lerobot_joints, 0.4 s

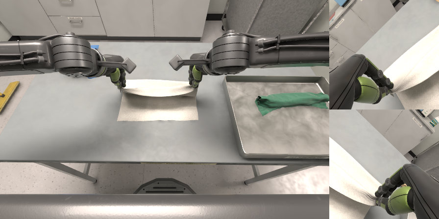R joints 100 41 -103 125 54 -74 85, 450 -98 927, 1 1 -100, 99 12 1, 0, tips 16 38 125, 24 48 125, 6 48 125, -10 43 56, -22 42 51. L joints 99 51 -103 128 54 -70 77, 444 146 925, 0 0 -100, -99 16 0, 0, tips 12 -42 124, 24 -45 124, 6 -50 125, -10 -43 56, -22 -42 51. Torso joints 375. Base. Head 0 58. Camera 91 1 1329, 53 0 -85, 0 -100 0
{"right_j1.pos": 99.6, "right_j2.pos": 40.8, "right_j3.pos": -103.1, "right_j4.pos": 125.0, "right_j5.pos": 53.8, "right_j6.pos": -73.5, "right_j7.pos": 85.1, "right_grip.pos": 0, "right_thumb_x.pos": 16.1, "right_thumb_y.pos": 37.7, "right_thumb_z.pos": 124.7, "right_index_x.pos": 24.2, "right_index_y.pos": 47.7, "right_index_z.pos": 124.8, "right_middle_x.pos": 6.2, "right_middle_y.pos": 48.1, "right_middle_z.pos": 125.4, "right_ring_x.pos": -10.0, "right_ring_y.pos": 43.3, "right_ring_z.pos": 55.6, "right_little_x.pos": -22.0, "right_little_y.pos": 42.0, "right_little_z.pos": 50.9, "left_j1.pos": 98.7, "left_j2.pos": 51.2, "left_j3.pos": -102.8, "left_j4.pos": 128.1, "left_j5.pos": 54.1, "left_j6.pos": -69.9, "left_j7.pos": 76.5, "left_grip.pos": 0, "left_thumb_x.pos": 11.9, "left_thumb_y.pos": -42.0, "left_thumb_z.pos": 123.9, "left_index_x.pos": 24.4, "left_index_y.pos": -45.2, "left_index_z.pos": 124.0, "left_middle_x.pos": 5.5, "left_middle_y.pos": -49.9, "left_middle_z.pos": 124.7, "left_ring_x.pos": -10.2, "left_ring_y.pos": -43.1, "left_ring_z.pos": 55.6, "left_little_x.pos": -22.0, "left_little_y.pos": -41.9, "left_little_z.pos": 50.7, "t1.pos": 375.1, "forward.pos": 0.0, "left.pos": 0.0, "turn_left.pos": 0.0, "pan.pos": 0.0, "tilt.pos": 58.0}

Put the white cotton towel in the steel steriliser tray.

{"right_j1.pos": 96.4, "right_j2.pos": 40.9, "right_j3.pos": -106.7, "right_j4.pos": 130.2, "right_j5.pos": 46.9, "right_j6.pos": -74.9, "right_j7.pos": 91.7, "right_grip.pos": 0, "right_thumb_x.pos": 18.5, "right_thumb_y.pos": 68.2, "right_thumb_z.pos": 110.4, "right_index_x.pos": 19.1, "right_index_y.pos": 34.8, "right_index_z.pos": 118.6, "right_middle_x.pos": 4.4, "right_middle_y.pos": 34.7, "right_middle_z.pos": 117.0, "right_ring_x.pos": -10.2, "right_ring_y.pos": 43.5, "right_ring_z.pos": 55.4, "right_little_x.pos": -21.4, "right_little_y.pos": 41.4, "right_little_z.pos": 50.6, "left_j1.pos": 94.1, "left_j2.pos": 52.6, "left_j3.pos": -105.0, "left_j4.pos": 133.5, "left_j5.pos": 46.3, "left_j6.pos": -71.1, "left_j7.pos": 82.0, "left_grip.pos": 0, "left_thumb_x.pos": 18.2, "left_thumb_y.pos": -70.0, "left_thumb_z.pos": 109.8, "left_index_x.pos": 19.6, "left_index_y.pos": -36.3, "left_index_z.pos": 119.5, "left_middle_x.pos": 4.9, "left_middle_y.pos": -37.4, "left_middle_z.pos": 117.3, "left_ring_x.pos": -10.7, "left_ring_y.pos": -42.6, "left_ring_z.pos": 55.9, "left_little_x.pos": -21.6, "left_little_y.pos": -41.8, "left_little_z.pos": 50.8, "t1.pos": 373.1, "forward.pos": 0.0, "left.pos": -0.1, "turn_left.pos": 0.0, "pan.pos": 0.0, "tilt.pos": 58.0}
